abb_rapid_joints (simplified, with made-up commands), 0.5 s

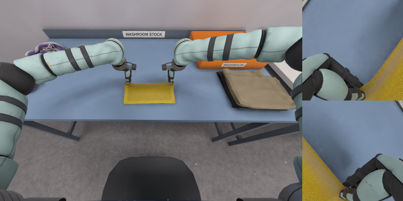R joints 108 50 -101 93 105 -68 80, 564 -108 855, -33 -4 -94, 94 11 -33, 0, tips 14 30 105, 18 42 106, 3 42 106. L joints 87 51 -72 94 99 -90 83, 565 125 855, -33 4 -94, -94 11 33, 0, tips 12 -29 105, 18 -41 105, 2 -42 105. Torso joints 174. Base. Head 0 46. Camera 184 0 1275, 53 0 -85, 0 -100 0
T_ROB_R: MoveAbsJ [108.1,50.0,-101.1,92.9,104.6,-67.7,80.2], v10, fine, tool0;
T_ROB_R: g_MoveTo 0.0;
T_ROB_R: Set_thumb [14.3,29.8,104.6];
T_ROB_R: Set_index [18.4,42.3,105.6];
T_ROB_R: Set_middle [3.2,42.1,105.6];
T_ROB_L: MoveAbsJ [87.4,51.5,-71.9,93.8,98.7,-89.8,82.7], v10, fine, tool0;
T_ROB_L: g_MoveTo 0.0;
T_ROB_L: Set_thumb [11.9,-28.9,105.4];
T_ROB_L: Set_index [18.0,-40.9,105.1];
T_ROB_L: Set_middle [2.5,-42.0,105.3];
Set_torso [174.4];
Set_base [0.0,0.0,0.0];
Set_head [0.1,45.8];

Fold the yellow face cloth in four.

T_ROB_R: MoveAbsJ [104.9,44.5,-99.2,79.2,115.4,-72.5,69.6], v150, fine, tool0;
T_ROB_R: Set_thumb [18.3,68.8,80.6];
T_ROB_R: Set_index [13.9,15.7,89.6];
T_ROB_R: Set_middle [4.6,27.7,96.6];
T_ROB_L: MoveAbsJ [88.3,45.5,-72.3,80.0,105.7,-92.8,74.9], v150, fine, tool0;
T_ROB_L: Set_thumb [18.6,-71.1,79.7];
T_ROB_L: Set_index [14.2,-14.3,88.2];
T_ROB_L: Set_middle [4.6,-28.1,96.5];
